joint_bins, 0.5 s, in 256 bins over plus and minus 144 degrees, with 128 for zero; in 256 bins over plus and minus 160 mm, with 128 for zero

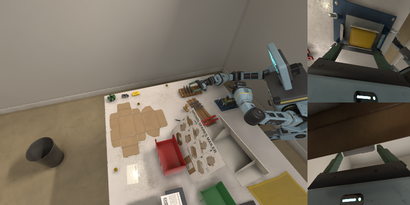R joints 96 20 -56 68 -145 21 22, 815 -80 67, 86 48 -18, -49 87 1, 104. L joints 136 22 -92 107 100 -89 23, 458 46 65, -1 0 -100, -88 -48 1, 95. Torso joints 262. Base. Camera 897 1072 1107, 18 -63 -75, -97 -24 -3

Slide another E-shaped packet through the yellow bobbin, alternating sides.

128 127 128 126 128 127 128 190 127 128 127 128 127 129 128 243 127 128 128 128
